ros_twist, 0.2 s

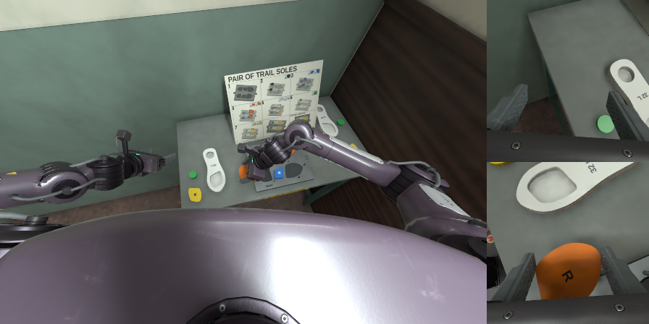R 375 11 938, 3 47 -88, 100 -6 0, 71. L 402 317 1016, 68 -14 -72, -18 -98 1, 86. Base. Camera 118 4 1533, 45 2 -89, 4 -100 0

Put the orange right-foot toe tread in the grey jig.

right_twist: {linear: {x: 0.042, y: -0.137, z: 0.004}, angular: {x: -0.01, y: 0.00, z: -1.08}}
right_gripper: {position: 0.068}
left_twist: {linear: {x: 0.000, y: 0.000, z: 0.000}, angular: {x: 0.00, y: 0.00, z: 0.00}}
left_gripper: {position: 0.086}
cmd_vel: {linear: {x: 0.000, y: 0.000}, angular: {z: 0.00}}
